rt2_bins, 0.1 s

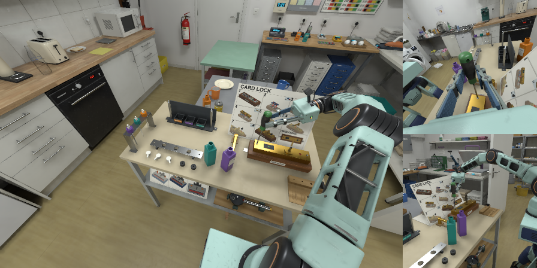R 566 24 226, -36 87 -33, 92 39 0, 33. Base. Camera -4 159 681, 65 20 -73, 30 -95 0

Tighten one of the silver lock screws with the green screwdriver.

0 128 128 128 128 128 128 255 128 128 128
